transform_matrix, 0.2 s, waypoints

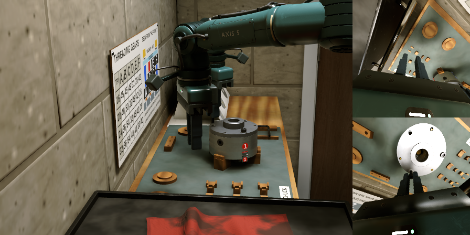R 515 2 149, 0 -1 -100, -68 73 0, 11. L 527 280 168, 0 0 -100, 36 -93 0, 21. Base. Camera 406 1196 505, 16 -94 -30, -99 -16 -3
right matrix: -0.733 -0.681 -0.003 0.515 -0.681 0.733 -0.008 0.002 0.008 -0.004 -1.000 0.149; gripper: 0.011
left matrix: 0.934 0.356 -0.001 0.527 0.356 -0.934 0.004 0.280 0.000 -0.004 -1.000 0.168; gripper: 0.021
base: 0.000 0.000 0.000

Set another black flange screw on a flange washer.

right matrix: -0.734 -0.679 -0.003 0.516 -0.679 0.734 -0.009 0.001 0.008 -0.004 -1.000 0.148; gripper: 0.000
left matrix: 0.934 0.356 -0.001 0.527 0.356 -0.934 0.004 0.280 0.000 -0.005 -1.000 0.168
